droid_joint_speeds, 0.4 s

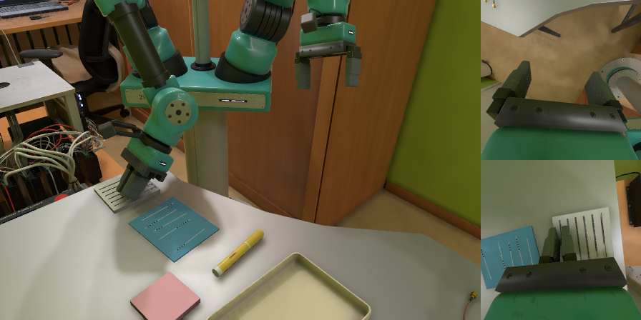R joints -21 59 113 -98 56 -27, 650 -41 30, 48 -46 -75, -70 -72 0, 8. L joints 16 13 119 139 -21 -22, 517 345 224, 44 6 -90, -53 -79 -31, 94. Camera 1220 231 504, -83 -6 -56, -8 100 1

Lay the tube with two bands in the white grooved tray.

[-0.07, 0.00, -0.06, 0.08, -0.02, -0.07, 0.91, 0.00, 0.00, 0.00, 0.00, 0.00, 0.00, 0.00]
